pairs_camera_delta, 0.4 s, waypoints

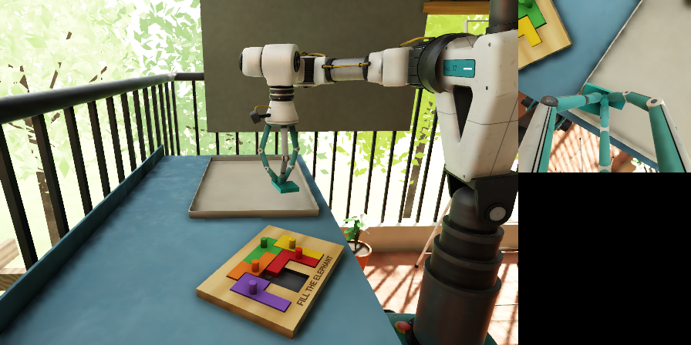R 56 15 843, 1 94 33, -12 -33 94, 9, tips 0 -12 199, 9 5 199, -9 5 199. Base. Camera 386, 0 -94 -33

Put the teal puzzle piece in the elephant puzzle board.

position x=-10 y=+51 z=-172 rotation rx=-0.8 ry=-22.8 rz=-8.2 grip=-9 thumb thumb_x=+0 thumb_y=+10 thumb_z=-3 index index_x=-14 index_y=-8 index_z=-6 middle middle_x=+15 middle_y=-8 middle_z=-6 | base forward=+0 left=+0 turn_left=+0.0
